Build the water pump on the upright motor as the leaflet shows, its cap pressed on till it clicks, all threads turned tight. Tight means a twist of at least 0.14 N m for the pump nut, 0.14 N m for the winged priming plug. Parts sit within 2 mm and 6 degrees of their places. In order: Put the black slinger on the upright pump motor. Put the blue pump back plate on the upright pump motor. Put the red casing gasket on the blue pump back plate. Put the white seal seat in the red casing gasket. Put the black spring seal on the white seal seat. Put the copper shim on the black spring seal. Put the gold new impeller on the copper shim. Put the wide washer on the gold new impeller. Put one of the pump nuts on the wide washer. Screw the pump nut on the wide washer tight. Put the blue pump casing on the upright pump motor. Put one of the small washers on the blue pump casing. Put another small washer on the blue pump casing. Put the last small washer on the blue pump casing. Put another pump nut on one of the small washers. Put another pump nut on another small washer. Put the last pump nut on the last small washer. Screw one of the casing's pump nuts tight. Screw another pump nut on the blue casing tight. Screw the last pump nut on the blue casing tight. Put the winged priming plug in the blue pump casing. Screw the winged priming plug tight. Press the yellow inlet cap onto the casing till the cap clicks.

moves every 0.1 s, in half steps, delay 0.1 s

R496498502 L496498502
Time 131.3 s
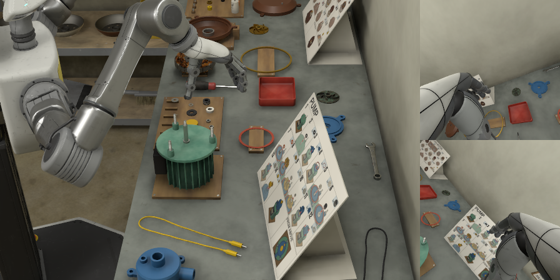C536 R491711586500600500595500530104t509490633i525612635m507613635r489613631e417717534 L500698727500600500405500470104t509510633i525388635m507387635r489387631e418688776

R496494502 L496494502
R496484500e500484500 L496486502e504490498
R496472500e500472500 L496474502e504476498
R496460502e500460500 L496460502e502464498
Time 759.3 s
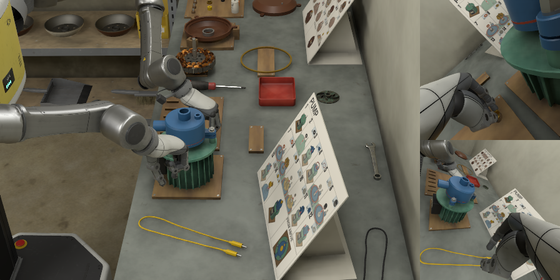C536 R463757564500600500575500567009t516532634i517569636m507547581r489544571e372675507 L480806673500600500402500521000t517456634i525441636m507441635r490456565e433714755

Lt501485494r500499497
L498488502t501485494r500499497
L498478502t501485494
L498470500t501485495r499499498
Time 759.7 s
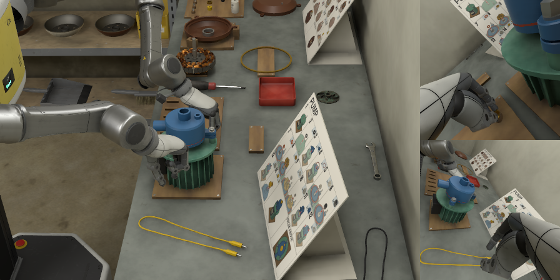C536 R463757564500600500575500567009t516532634i517569636m507547581r489544571e372675507 L480804673500600500402500521000t517456634i525441636m507441635r490455561e433712755

L498468498500502500500t501485495
L498462498500510500500t501485495r499498499
L498456498500518500500t501485494r500499500
Re508502502 L498434494500530500500t501485494e494436512
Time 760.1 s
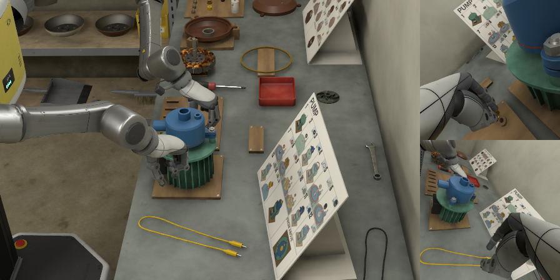C536 R463757564500600500575500567009t516532634i517569636m507547581r489544571e372675507 L480797673500600501404500527000t517456634i525441636m507441635r489453560e432707757

L498408490500542502500t501485494e492410510
L498392488500546502500t501485494e488396506
L498390486498548500500t501485494e484392500
L498388486498550500500t501485494
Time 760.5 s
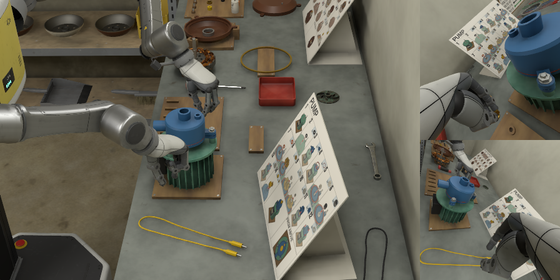C536 R463757564500600500575500567009t516532634i517569636m507547581r489544571e372675507 L480774669501600500420500560000t517456634i526441636m507441635r489453560e430687759

L498390488500550502500t501485495
L498402486500548502500t501485495
L496414484500546502500t501485494i498508496
L500432482500538502500t501485494e478368400
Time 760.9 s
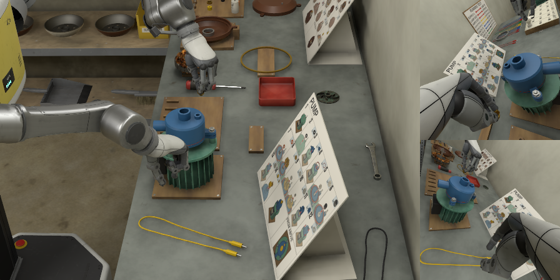C536 R463757564500600500575500567009t516532634i517569636m507547581r489544571e372675507 L480757667500600500442500582000t517456634i525441635m507441635r489453560e425660751

L502448476500528498500t501485494e491422424
L498466470500524498500t501486494e508496480
L493472468502526500500t501486494e520544518
L493482448500534502500t501486494e534566505
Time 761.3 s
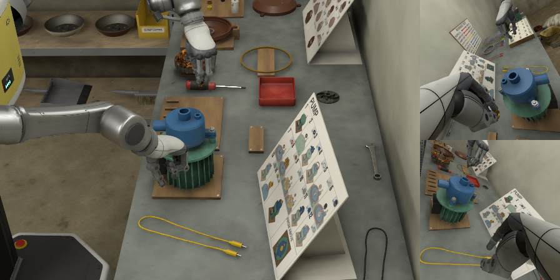C536 R463757564500600500575500567009t516532634i517569636m507547581r489544571e372675507 L480748659500600500462500593000t517456634i525441635m507442635r489453560e424654745

L495492418500540500500t501485495i499508497
L492504396500546500500t500485495
L492508394500546500500t500485495
L495508418500536500500t500485495e543562437
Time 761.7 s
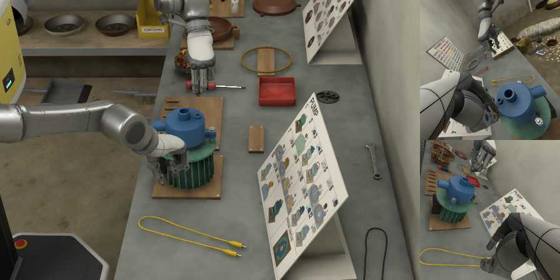C536 R463757564500600500575500566009t516532634i517569636m507547581r489544571e372675507 L479749638500600500494500600000t517456634i526441635m507441635r489453560e435669736

L495504448498524500500t500485494e527540452
L496500476498512500500t500485494
Lt500485494
Lt500485495
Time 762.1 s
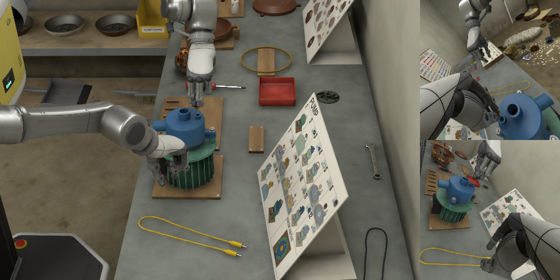C536 R463757564500600500575500567009t516532634i517569636m507547581r489544571e372675507 L479749633500600500502500600000t517456634i526441635m507441635r489453560e438674730

Lt500485495
Lt500485494
L498508502496500502500t500485494
L500518504494500504500t500485494
